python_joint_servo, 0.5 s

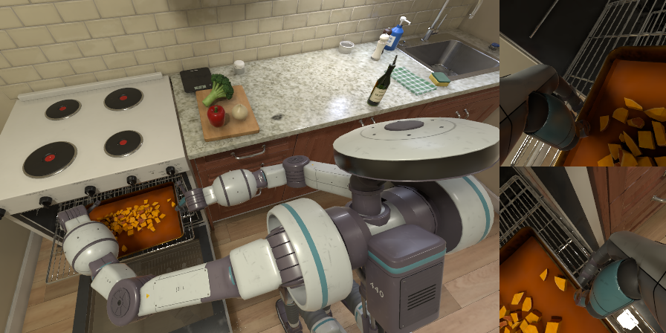R joints 93 -19 -93 70 -147 73 -13, 587 527 601, 11 76 -64, 51 -59 -62, 1, tips 25 56 150, 29 82 155, 4 73 156. L joints 46 62 0 57 39 -58 32, 599 961 590, -11 1 -99, -56 -83 6, 0, tips 24 -60 149, 29 -87 155, 5 -70 156. Torso joints 283. Camera -22 365 1633, 58 -20 -79, -32 -95 1
right.servo_j([1.615, -0.335, -1.625, 1.228, -2.569, 1.278, -0.230])
right.gripper.move(0.001)
right.move_thumb(0.025, 0.056, 0.150)
right.move_index(0.029, 0.082, 0.155)
right.move_middle(0.004, 0.073, 0.156)
left.servo_j([0.811, 1.090, 0.002, 0.998, 0.676, -1.010, 0.567])
left.gripper.move(0.000)
left.move_thumb(0.024, -0.060, 0.149)
left.move_index(0.029, -0.087, 0.155)
left.move_middle(0.005, -0.070, 0.156)
torso.move(0.283)

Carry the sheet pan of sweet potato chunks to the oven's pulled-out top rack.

right.servo_j([1.609, -0.336, -1.629, 1.225, -2.585, 1.252, -0.221])
right.gripper.move(0.000)
right.move_thumb(0.023, 0.060, 0.149)
right.move_index(0.030, 0.071, 0.152)
right.move_middle(0.006, 0.064, 0.152)
left.servo_j([0.796, 1.088, 0.006, 1.010, 0.672, -0.993, 0.569])
left.move_thumb(0.023, -0.061, 0.149)
left.move_index(0.029, -0.079, 0.154)
left.move_middle(0.006, -0.066, 0.154)
